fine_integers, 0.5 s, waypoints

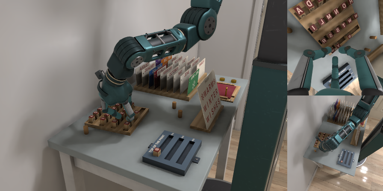R 248 321 70, 8 -41 -91, -75 -63 21, 24, tips 0 -20 152, 17 10 152, -17 10 152. Base. Camera -238 854 472, 55 -72 -43, -80 -60 -1
24792,32061,7014,25377,-11130,3502,2389,0,-2047,15217,1737,1003,15215,-1749,1010,15193,0,0,0

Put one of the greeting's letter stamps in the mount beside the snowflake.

34546,28821,5618,25789,-10645,3621,2392,0,-2071,15227,1774,982,15225,-1755,1071,15206,11,0,-4
